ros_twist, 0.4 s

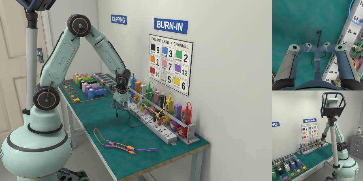R 370 35 86, 5 36 -93, 99 -17 -1, 0, tips 0 -6 133, 7 4 133, -6 3 133. Base. Camera -134 -1077 683, 45 81 -37, 87 -49 -1

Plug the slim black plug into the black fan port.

twist: {linear: {x: -0.064, y: -0.037, z: -0.065}, angular: {x: -0.27, y: 0.04, z: 0.01}}
gripper: {position: 0.000}
thumb: {thumb_x: 0.000, thumb_y: 0.000, thumb_z: 0.000}
index: {index_x: 0.000, index_y: 0.000, index_z: 0.000}
middle: {middle_x: 0.000, middle_y: 0.000, middle_z: 0.000}
cmd_vel: {linear: {x: 0.000, y: 0.000}, angular: {z: 0.000}}
